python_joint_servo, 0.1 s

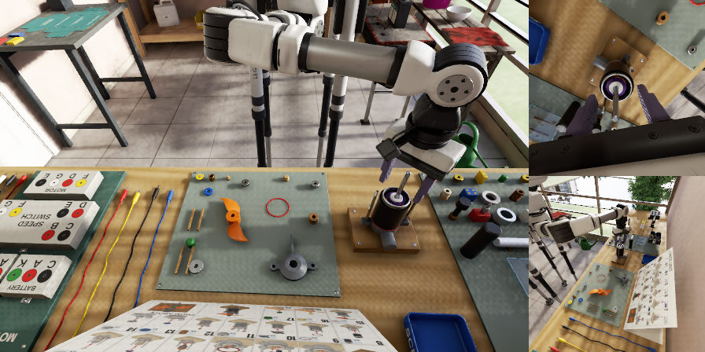R joints 29 107 -89 99 -73 88 -66, 716 187 166, 0 0 -100, -70 -71 0, 60. Torso joints 609. Base. Camera 1071 -28 582, -67 -9 -74, -7 100 -6
arm.servo_j([0.514, 1.867, -1.550, 1.725, -1.275, 1.544, -1.154])
arm.gripper.move(0.060)
torso.move(0.609)
base.move(0.000, 0.000, 0.000)

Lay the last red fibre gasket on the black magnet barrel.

arm.servo_j([0.547, 1.926, -1.473, 1.703, -1.205, 1.615, -1.183])
